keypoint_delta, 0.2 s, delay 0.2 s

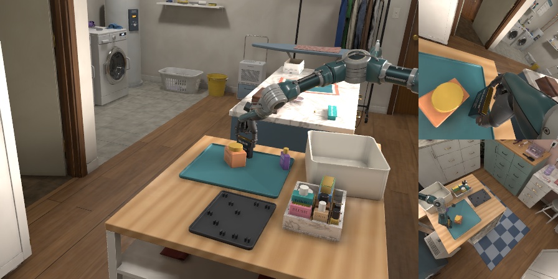R 162 551 1395, -2 100 1, -60 -2 80, 49, tips 15 3 124, 15 90 125, 6 43 74, -10 41 66, -22 39 59. Base. Camera 618, 2 37 93, 100 -4 0

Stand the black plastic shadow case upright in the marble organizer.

R502480497490500514509500487t501522499i501479499m500500494r500500496l501501497 B500500500
